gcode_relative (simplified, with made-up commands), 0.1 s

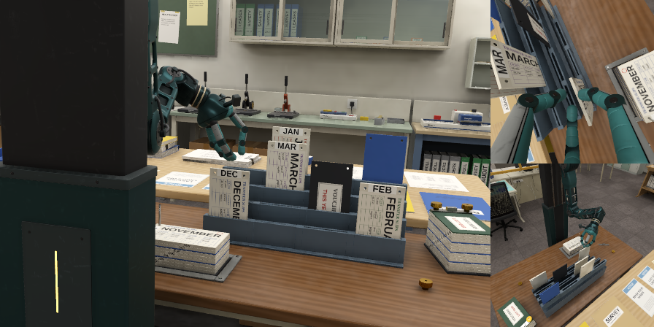R 422 -121 237, 6 -47 -88, -50 75 -43, 23, tips 0 -20 153, 17 10 152, -17 10 152. Base. Camera -815 -430 461, 96 21 -19, 23 -97 4

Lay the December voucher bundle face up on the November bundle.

G91 G1 X0.3 Y-1.7 Z-9.8 A0.1 B-0.1 C-0.2 S22.9
